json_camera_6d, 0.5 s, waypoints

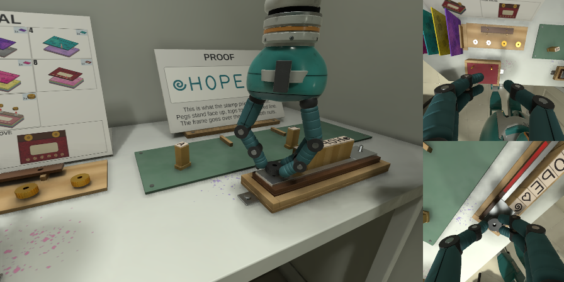R 88 28 292, 0 93 37, 93 14 -35, 16, tips 0 -17 145, 12 16 146, -12 16 146. L -265 -122 116, 0 93 38, 91 -16 39, 34, tips 0 26 145, 12 -25 146, -12 -25 146. Base. Camera 988, 0 -92 -38
{"right": {"position": [0.088, 0.028, 0.292], "rotation": [0.379, -0.345, 0.859, 0.925, 0.143, -0.351], "gripper": 0.016, "thumb": [0.000, -0.017, 0.145], "index": [0.012, 0.016, 0.146], "middle": [-0.012, 0.016, 0.146]}, "left": {"position": [-0.265, -0.122, 0.116], "rotation": [-0.421, -0.344, 0.839, 0.907, -0.160, 0.389], "gripper": 0.034, "thumb": [0.000, 0.026, 0.145], "index": [0.012, -0.025, 0.146], "middle": [-0.012, -0.025, 0.146]}, "base": [0.000, 0.000, 0.000]}

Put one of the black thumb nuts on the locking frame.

{"right": {"position": [0.087, 0.029, 0.293], "rotation": [0.630, -0.292, 0.720, 0.777, 0.232, -0.586], "gripper": 0.001, "thumb": [0.000, -0.011, 0.142], "index": [0.012, 0.011, 0.145], "middle": [-0.012, 0.011, 0.145]}, "left": {"position": [-0.265, -0.122, 0.116], "rotation": [-0.421, -0.344, 0.839, 0.907, -0.160, 0.389], "gripper": 0.034, "thumb": [0.000, 0.026, 0.145], "index": [0.012, -0.025, 0.146], "middle": [-0.012, -0.025, 0.146]}, "base": [0.000, 0.000, 0.000]}
